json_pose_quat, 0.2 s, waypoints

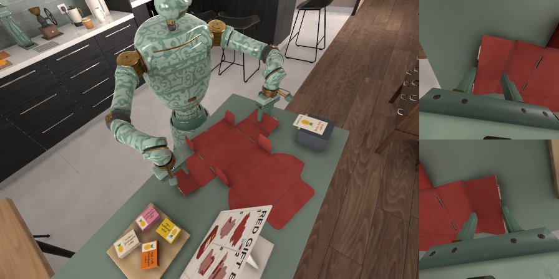R 638 -297 38, -2 13 -99, 12 -98 -13, 55. L 581 183 37, 1 -12 -99, 12 -99 12, 55. Base. Camera 1055 -320 674, -60 26 -76, 52 85 -12
{"right": {"position": [0.638, -0.297, 0.038], "rotation": [0.067, -0.996, -0.059, 0.007], "gripper": 0.055}, "left": {"position": [0.581, 0.183, 0.037], "rotation": [0.063, 0.996, 0.059, 0.001], "gripper": 0.055}, "base": [0.000, 0.000, 0.000]}

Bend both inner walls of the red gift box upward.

{"right": {"position": [0.639, -0.292, 0.042], "rotation": [0.080, -0.995, -0.060, 0.008], "gripper": 0.054}, "left": {"position": [0.581, 0.178, 0.042], "rotation": [0.080, 0.995, 0.059, 0.003], "gripper": 0.054}}
